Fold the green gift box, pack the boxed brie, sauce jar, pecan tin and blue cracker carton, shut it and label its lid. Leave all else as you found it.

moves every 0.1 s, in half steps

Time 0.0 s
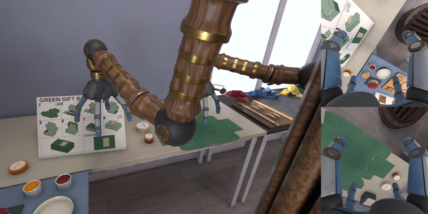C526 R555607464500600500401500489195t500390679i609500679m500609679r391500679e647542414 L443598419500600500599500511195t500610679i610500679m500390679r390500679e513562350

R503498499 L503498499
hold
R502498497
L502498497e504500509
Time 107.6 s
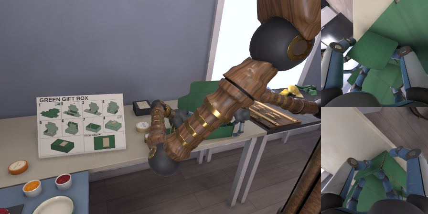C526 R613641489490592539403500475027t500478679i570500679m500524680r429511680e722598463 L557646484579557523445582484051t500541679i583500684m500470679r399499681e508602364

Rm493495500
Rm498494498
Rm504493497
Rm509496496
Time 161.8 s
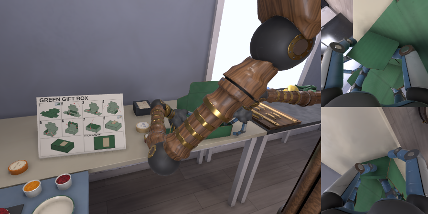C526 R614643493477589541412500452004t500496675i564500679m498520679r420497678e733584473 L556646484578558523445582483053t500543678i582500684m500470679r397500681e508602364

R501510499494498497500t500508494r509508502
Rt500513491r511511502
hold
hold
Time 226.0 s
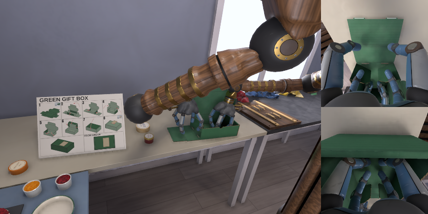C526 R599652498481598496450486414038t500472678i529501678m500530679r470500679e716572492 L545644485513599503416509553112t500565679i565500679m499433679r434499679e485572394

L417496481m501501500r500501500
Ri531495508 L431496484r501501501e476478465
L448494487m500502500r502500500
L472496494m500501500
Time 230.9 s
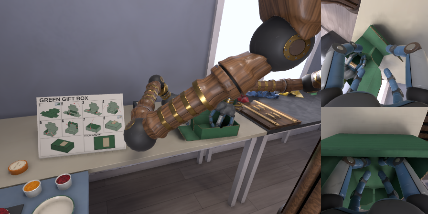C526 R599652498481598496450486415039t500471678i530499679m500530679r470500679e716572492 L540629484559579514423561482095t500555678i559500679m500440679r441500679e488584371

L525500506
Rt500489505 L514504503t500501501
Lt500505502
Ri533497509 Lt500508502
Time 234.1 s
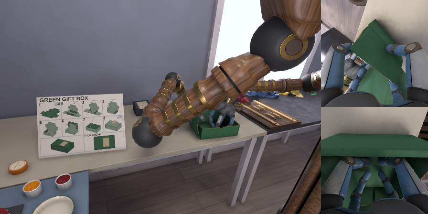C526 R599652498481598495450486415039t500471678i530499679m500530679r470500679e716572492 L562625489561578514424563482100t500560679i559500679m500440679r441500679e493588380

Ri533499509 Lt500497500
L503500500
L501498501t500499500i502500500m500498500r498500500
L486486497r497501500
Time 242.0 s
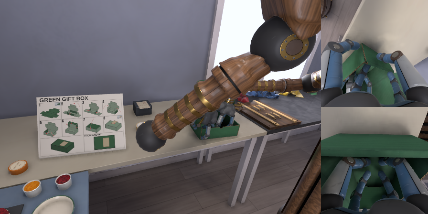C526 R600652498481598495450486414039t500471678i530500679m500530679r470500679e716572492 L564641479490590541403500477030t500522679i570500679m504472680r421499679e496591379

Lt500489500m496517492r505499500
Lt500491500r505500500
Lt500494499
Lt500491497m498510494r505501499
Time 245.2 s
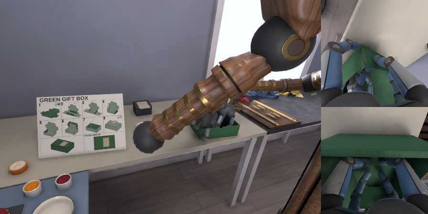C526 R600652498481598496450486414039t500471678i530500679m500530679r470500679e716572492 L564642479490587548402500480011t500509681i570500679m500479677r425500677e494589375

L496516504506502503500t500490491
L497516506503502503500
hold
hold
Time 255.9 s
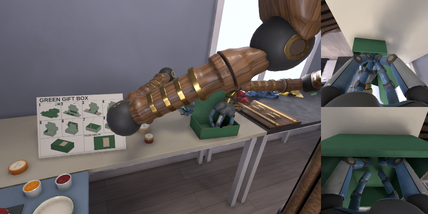C526 R600652498481598496450487415039t500471679i530500679m500530679r470500679e716572492 L544620486552582525419538544006t500512679i513500679m500487679r487500679e476568370

Ri531496508 L470492527501526484500
L472492528499526484500
L470490532500524486500
L470490535500524486500
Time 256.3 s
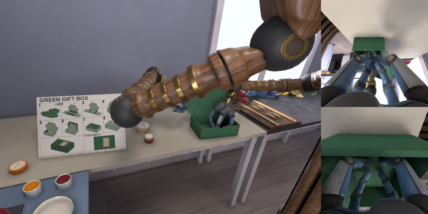C526 R600652498481598495450486415039t500471678i530500679m500530679r470500679e716572492 L538617493565575514434547559006t500512679i513500679m500487679r487500679e477566380

Rt500491504 L470490538500526486500
L470488541500526486500
L476490538501520487500e511478574
L483492531501516490500
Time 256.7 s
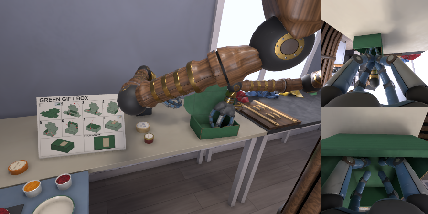C526 R600652498481598495450486415039t500471678i530500679m500530679r470500679e716572492 L531615501575566501452553570006t500512679i513500679m500487679r487500679e479563396

Rt500491504 L490494516
L499498504500502500500
hold
hold
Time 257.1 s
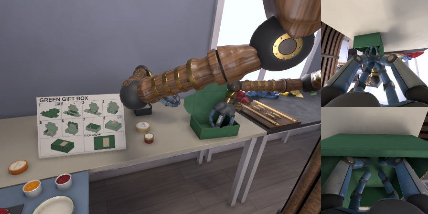C526 R600652498481598495450486415039t500471678i530500679m500530679r470500679e716572492 L530614503577564498457554572006t500512679i513500679m500487679r487500679e480562400

L503500500
hold
Ri531497508
L506498500
hold
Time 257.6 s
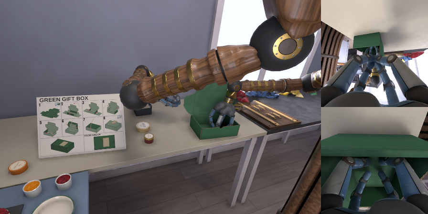C526 R600652498481598495450486415039t500471678i530500679m500530679r470500679e716572492 L530614503576565498456554572006t500512679i513500679m500487679r487500679e480562400

Rt500492504
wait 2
Rt500491504 L504502524500512500500
L511502545500524500500
L534502551499524501500
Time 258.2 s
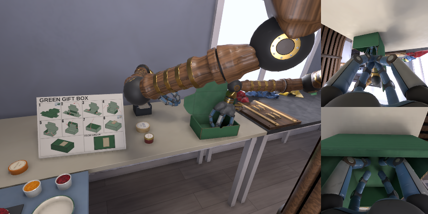C526 R600652498481598496450487415039t500471678i530500679m500530679r470500679e716572492 L531614507576564491463554576006t500512679i513500679m500487679r487500679e484559410

L551502543499516501500e537480576
L554500511500502500500e511500520
L550498479501486501500
Rt500490504 L535498453501472501500
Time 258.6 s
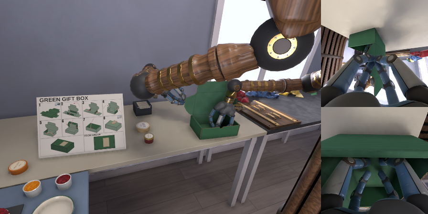C526 R600652499481598495450486415038t500472678i530501679m500530679r470500679e716572492 L541614510575565489465554576005t500512679i513500679m500488679r487500679e486559414

Ri531495509 L524498442500460500500
Rt500490504 L524498445501454499500e476550374
Rt500490504 L533498453501454499500e488544383
L540498466499456499500e499542400
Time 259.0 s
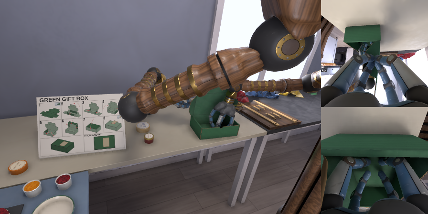C526 R600652498481598496450487415039t500471679i530500679m500530679r470500679e716572492 L547614500574565514441553561004t500513679i513500679m500489679r487500680e481570387

L545498475499456499500e509540412
L548498480501454499500e513536422
Ri530496508 L551500486501454499500m500499500
L551500494500456500500
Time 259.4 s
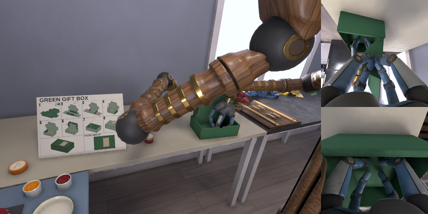C526 R600652498481598496450487415039t500471679i530500679m500530679r470500679e716572492 L557614496565565539424554537003t500513679i513500679m500490678r487501680e483578369

L548500503500458500500
Ri530497508 L541500507500464500500
L530500507500474500500
L506502503500494500500
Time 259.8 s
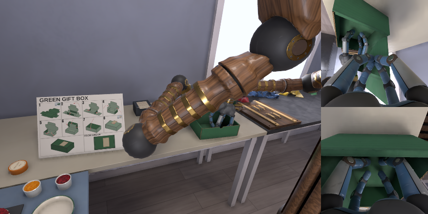C526 R600652498481598496450487415039t500471678i530500679m500530679r470500679e716572492 L564614498552565555417554515006t500513679i513500679m500488679r488501679e489585364

L480502494500516500500
L458502489500530500500
L443502486500536500500m500501500
L429500489500538500500
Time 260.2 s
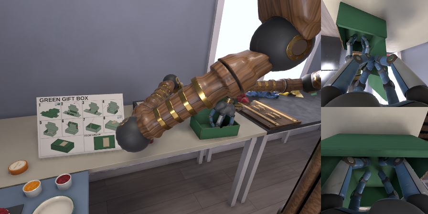C526 R600652498481598496450487415039t500471678i530500679m500530679r470500679e716572492 L557614495562564545422554530006t500513679i513500679m500488679r487500679e483578364

Rt500491503 L421500491499534501500
L429500497499526501500
L445498498500520500500
L473498499e491486514
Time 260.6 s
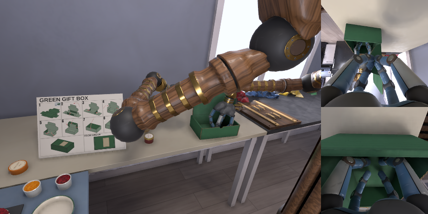C526 R600652498481598495450486415039t500471678i530500679m500530679r470500679e716572492 L541614493570564531430554546006t500513679i513500679m500487679r487500679e479572368

L494500500
hold
Rt500492504
R504526496 L500500500499502501500t500502500i501500500m500498500r498500500
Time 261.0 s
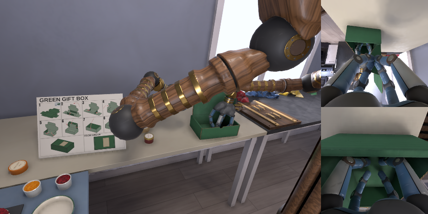C526 R600652498481598495450486414039t500471678i530500679m500530679r470500679e716572492 L540614493570565530430554547006t500513679i513500679m500487679r487500679e478571368

R503512494 L494502500499502504500t500508499i507500499m500492499r492500499
R503492492 L487502501500504506500t500513500i512500500m500487500r487500500
R506468489 L483504500500504508500t500516500i517500500m500483500r483500500
R506442483t500502499i521500505 L479504499497506511500t500517500i519500500m500481500r481500500
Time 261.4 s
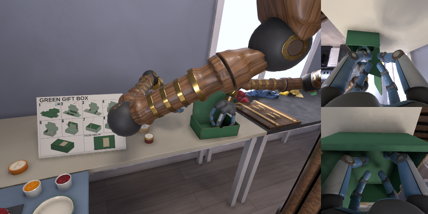C526 R600647497481598495450486415047t500463682i556497687m500530679r470500679e717571492 L537615494568568528429551548034t500528679i526500679m500474679r474500679e477569370

R507416479t500506498i491502498 L476504499499506513500t500518500i519500500m500481500r481500500
R513406473t500506497i476503494e513462518 L476506499499506513500t500518500i519500500m500481500r481500500
R533418456t500504498i475502493 L476508499499506513500t500518500i519500500m500481500r481500500
R554440444i484501494 L475508500499506513500t500517500i519500500m500481500r481500500
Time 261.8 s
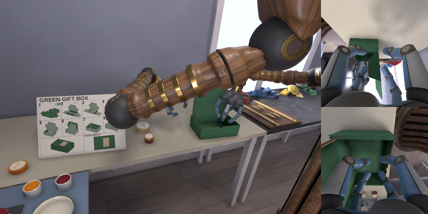C526 R605628489480598496450486415040t500470679i535500681m500530679r470500679e722564495 L530617493562575524427545551080t500550679i549500679m500451678r451500679e475564372

R568466452500500494500 L475506500497506511500t500517500i519500500m500481500r481500500
R575486468501500490500 L477506500497506511500t500517500i519500500m500481500r481500500e490474521
R583494487500500489500 L476508501499506513500t500516500i517500500m500483500r483500500
R592496507500500489500i499500500 L475508500499506513500i512500500m500488500
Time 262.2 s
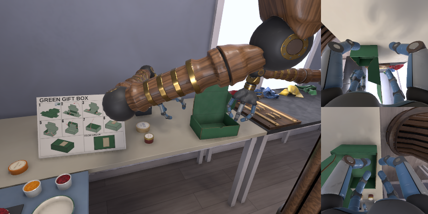C526 R622625484485599497449490415040t500470679i531500679m500530679r470500679e734561491 L524619494556580520426539554122t500571679i571500679m500429679r429500679e472559375

R593496520500500489500 L476506499499506513500
R592496527501500490500 L477506500499506513500
R585496531501500490500 L477508500499506513500
R581496533500500492500 L475508500499506513500
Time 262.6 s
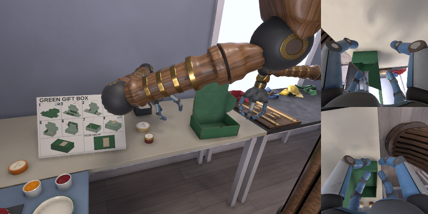C526 R641624491492600498448494415040t500470679i530500679m500530679r470500679e750553485 L518621494550585516425533557129t500574679i575500679m500425679r426500679e471555378

R581496538501500490500 L473506499497506511500
R583496541501500490500 L476506499497506511500e493476518
R573496537501500490500 L476508499499506513500
R556496531503500492500 L475506500499506513500
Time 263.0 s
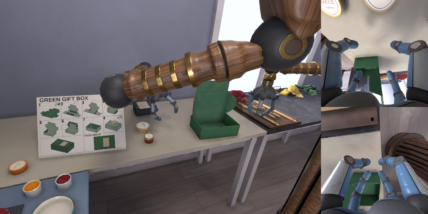C526 R659623500498600500448499415040t500470679i530500679m500530679r470500679e761545479 L512623493543590512425527561129t500574679i575500679m500425679r426500679e469551381

R531498517 L475506500499506513500
R510500504 L473508499499506513500
L473508499499506513500
R500498497 L476506499497506511500
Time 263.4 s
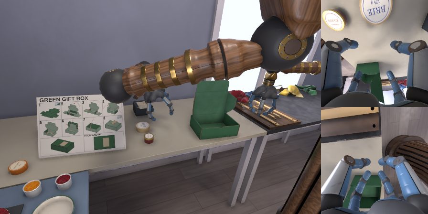C526 R661623501500600500448500415040t500470679i530500679m500530679r470500679e763543478 L505625494535593509426521564129t500574679i575500679m500425679r426500679e469548383

L476506499497504511500
L475506500499506513500
L475506500499506513500
L475508500499506513500e499482518
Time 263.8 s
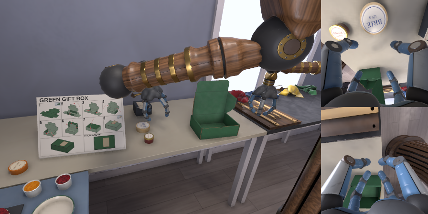C526 R661623501500600500448500415040t500470679i530500679m500530679r470500679e763543478 L499627494526596506427516567129t500574679i575500679m500425679r426500679e468545386

L475508497499506513500e499482518
L475506497499506513500e500486517
L476506499499506513500e500488517
L477506500499506513500
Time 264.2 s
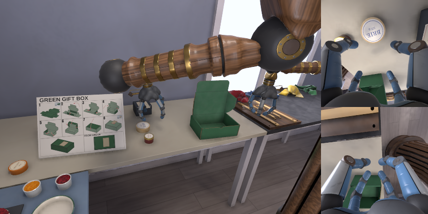C526 R661623501500600500448500415040t500470679i530500679m500530679r470500679e763543478 L493629494518598504429510570129t500574679i575500679m500425679r426500679e468541388

L475506500499506513500
L473506499497506511500
L476508499497506511500
L476506499499506513500
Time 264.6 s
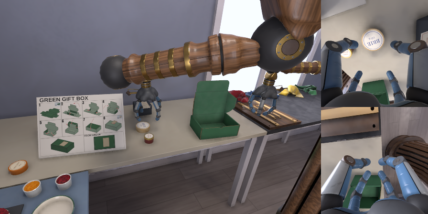C526 R661623501500600500448500415040t500470679i530500679m500530679r470500679e763543478 L487631494509600501432505573129t500574679i575500679m500425679r426500679e468539391

L476506499499506513500
L475506500500506511500
L479506499499504510500
L484504499500502508500
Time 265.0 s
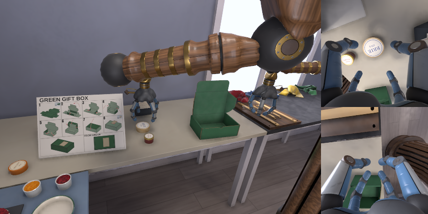C526 R661623501500600500448500415040t500470679i530500679m500530679r470500679e763543478 L481632494501600500435501576129t500574679i575500679m500425679r426500679e468537393

L493500499
hold
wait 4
L500498497
L499498496
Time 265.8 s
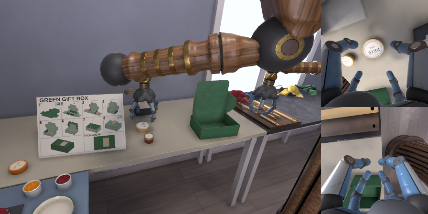C526 R661623501500600500448500415040t500470679i530500679m500530679r470500679e763543478 L481632494500600500435500576129t500574679i575500679m500425679r426500679e468537392

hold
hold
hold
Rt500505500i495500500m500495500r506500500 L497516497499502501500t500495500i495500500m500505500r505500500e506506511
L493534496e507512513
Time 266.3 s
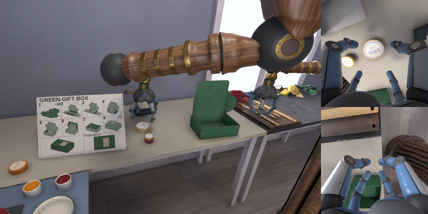C526 R661623501500600500448500415038t500471679i529500679m500529679r471500679e763543478 L480634493500600500435500576128t500573679i574500679m500426679r426500679e468537393

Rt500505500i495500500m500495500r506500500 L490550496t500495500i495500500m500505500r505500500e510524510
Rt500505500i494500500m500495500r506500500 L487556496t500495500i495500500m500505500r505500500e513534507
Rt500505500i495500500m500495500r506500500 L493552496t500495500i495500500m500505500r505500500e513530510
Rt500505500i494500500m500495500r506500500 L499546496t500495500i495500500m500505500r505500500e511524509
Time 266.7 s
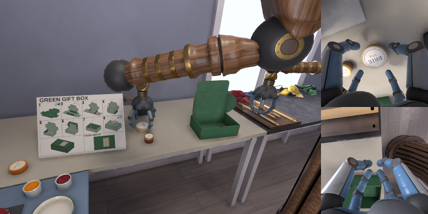C526 R661623501500600500448500415025t500478679i522500679m500523679r478500680e763543478 L478646493500600499436501577114t500566679i568500679m500432679r433500679e470543394

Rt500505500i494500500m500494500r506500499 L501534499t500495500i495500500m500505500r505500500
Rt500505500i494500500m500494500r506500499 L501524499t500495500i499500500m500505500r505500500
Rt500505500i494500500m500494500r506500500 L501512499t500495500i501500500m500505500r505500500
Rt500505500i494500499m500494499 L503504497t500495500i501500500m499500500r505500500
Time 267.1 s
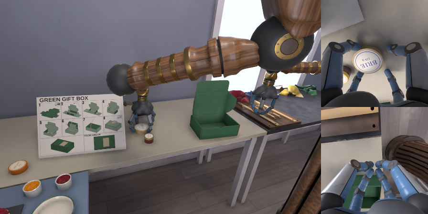C526 R661623501500600500448500415012t500484679i516500680m500516679r485500679e763543478 L478652493500600499436500577104t500560679i567500679m500437679r438500679e471546395

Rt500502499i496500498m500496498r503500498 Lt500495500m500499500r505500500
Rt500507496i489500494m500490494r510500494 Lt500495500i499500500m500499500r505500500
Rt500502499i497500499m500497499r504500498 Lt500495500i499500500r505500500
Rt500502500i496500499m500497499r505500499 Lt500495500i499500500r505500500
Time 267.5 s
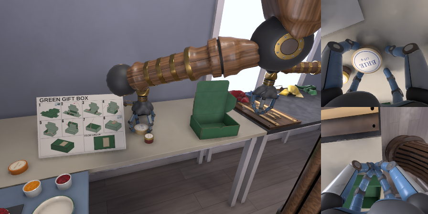C526 R661623501500600500448500415005t500488678i511500678m500512678r489500678e763543478 L478652493499600499436500577098t500554679i569500679m500436679r444500679e471546394

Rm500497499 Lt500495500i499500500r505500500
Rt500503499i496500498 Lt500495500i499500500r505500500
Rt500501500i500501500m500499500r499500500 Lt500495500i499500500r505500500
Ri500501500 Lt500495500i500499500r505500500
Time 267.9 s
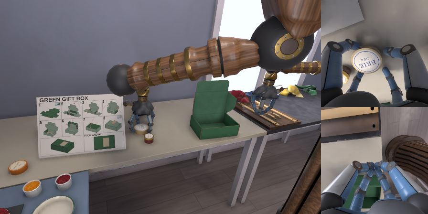C526 R661623501500600500448500415006t500487679i512500679m500513679r489500679e763543478 L478652493499600499436500577092t500548679i570500679m500436679r450500679e471546394

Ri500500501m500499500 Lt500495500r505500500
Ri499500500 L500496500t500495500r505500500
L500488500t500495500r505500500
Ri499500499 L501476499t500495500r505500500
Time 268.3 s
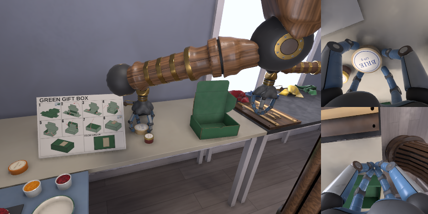C526 R661623501500600500448500415006t500487679i513500680m500513679r487500679e763543478 L478651493499600500436500577086t500541679i570500679m500436679r456500679e471546394

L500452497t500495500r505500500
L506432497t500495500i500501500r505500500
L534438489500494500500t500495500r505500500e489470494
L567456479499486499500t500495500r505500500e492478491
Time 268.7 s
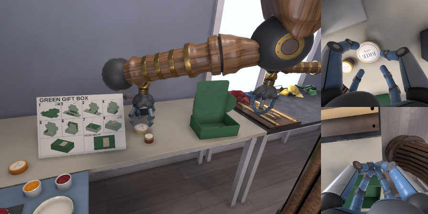C526 R661623501500600500448500415006t500487679i513500679m500513679r487500679e763543478 L481639492499600500434499575079t500535679i570500679m500436679r461500679e468540392

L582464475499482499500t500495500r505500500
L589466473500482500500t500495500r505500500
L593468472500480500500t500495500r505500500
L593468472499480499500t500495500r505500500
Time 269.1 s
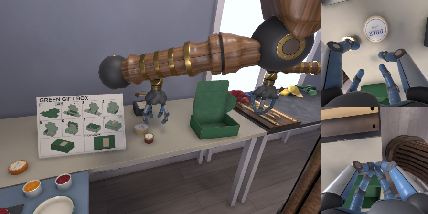C526 R661623501500600500448500415006t500487679i513500679m500513679r487500679e763543478 L500632486499600501424499565073t500529679i570500679m500436679r467500679e467539389

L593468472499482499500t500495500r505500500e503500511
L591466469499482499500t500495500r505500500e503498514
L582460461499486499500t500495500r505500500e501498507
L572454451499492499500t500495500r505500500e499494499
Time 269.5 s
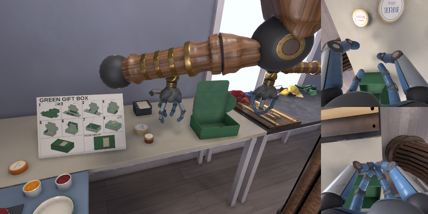C526 R661623501500600500448500415006t500487679i513500679m500513679r487500679e762543478 L520624479499600501416499554067t500522679i570500679m500436679r473500679e467538390

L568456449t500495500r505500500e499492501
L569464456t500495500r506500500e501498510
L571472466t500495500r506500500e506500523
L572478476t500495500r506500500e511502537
